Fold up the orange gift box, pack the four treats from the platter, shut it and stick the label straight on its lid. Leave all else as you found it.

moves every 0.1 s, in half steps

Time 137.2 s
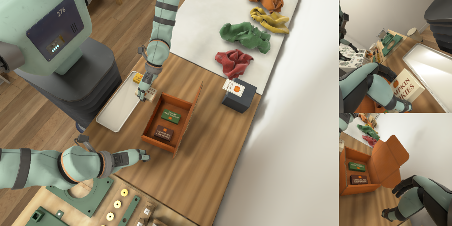C567 R483645270514599503596485523040t513513605i518565605m503565605e399558260 L488668340499600501542500591051t513498605i518435605m503434605e504566405

L556492408499494498500e482516430
L552496405e481528426
L550502406497496499500
L545518415497494499500
L539534430
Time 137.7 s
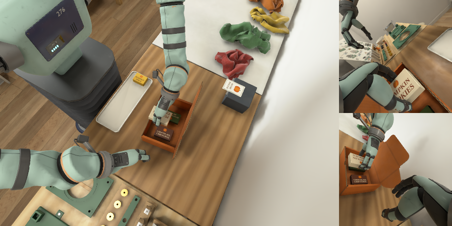C567 R483645270514599503596485523040t513513605i518565605m503565605e399558260 L503668314500600501538500593051t513498605i518435605m503434605e498574384

L525554460
L508566488
L501560502
L498544505
L497524503
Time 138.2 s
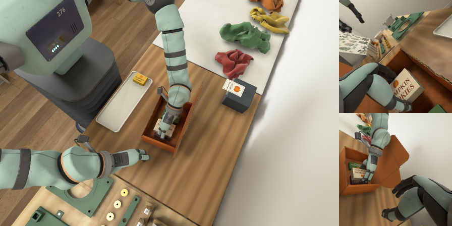C567 R483645270514599503596485523040t513513605i518565605m503565605e399558260 L507683308500600500537500593051t513498605i518435605m503434605e499590378

hold
hold
hold
hold
hold
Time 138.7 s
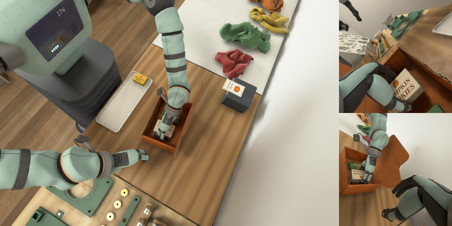C567 R483645270514599503596485523040t513513605i518565605m503565605e399558260 L507684308500600500537500593051t513498605i518435605m503434605e499591378

L500498506
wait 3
Lt500495501i500503500m500502500
Lt500499500i500500501m500501500
Lt500501500i500499500m500499500
Lt500501500i500499500m500498500
L499496503t500502500i500498499m500497500
Lt500503500i500497500m500497500
Lt500507500i500488500m500489500
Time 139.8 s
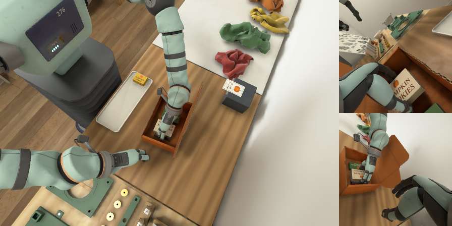C567 R483645270514599503596485523040t513513605i518565605m503565605e399558260 L507684308500600500537500593057t513501605i518431605m503431606e499591379

Lt500505500m500489500
Lt500501500
Lt500497500
Lt500496500
L500496504
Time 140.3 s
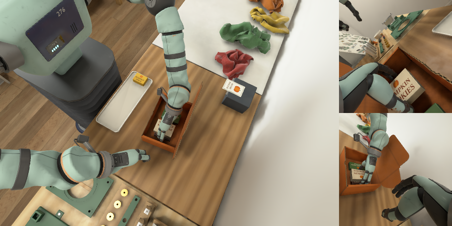C567 R483645270514599503596485523040t513513605i518565605m503565605e399558260 L507684308500600500537500593070t513503605i518421606m503420606e499590379

L500480504
L499454503
L497430508
L494412522
L485424549
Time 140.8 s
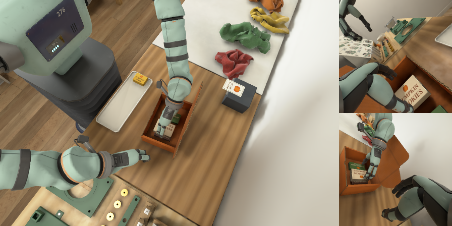C567 R483645270514599503596485523040t513513605i518565605m503565605e399558260 L506671310501600500537500593069t513502605i518421606m503420606e498578382

L477458583
L473484604501502502500
L470494612
L467498610501504502500
L466500609
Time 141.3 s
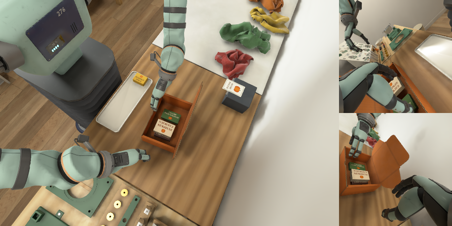C567 R483645271514599503596485523040t513513605i518565605m503565605e399558260 L499665336500600499538501592069t513502605i518421606m503420606e504566404

L464502607502502499500
L457504606502502499500
L448510601503504501500
L438516592503504501500
L434528581501504502500
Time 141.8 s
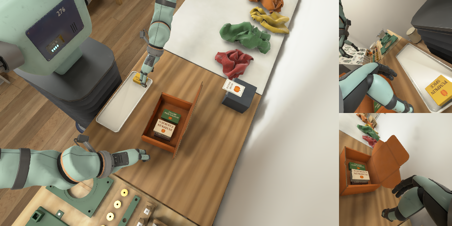C567 R483645271514599503596485523040t513513605i518565605m503565605e399558260 L486668364501600500540500592069t513502605i518421606m503420606e507566427

L438544566501504502500
L455552544
L478552520
L493538505
L498516501
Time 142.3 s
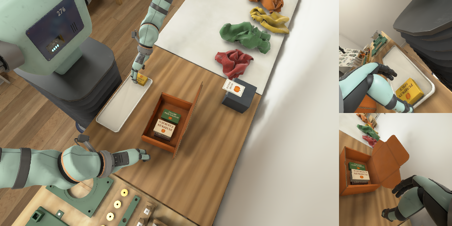C567 R483645271514599503596485523040t513513605i518565605m503565605e399558260 L476681374500600500542500591069t513502605i518421606m503420606e512581434

hold
hold
hold
hold
hold
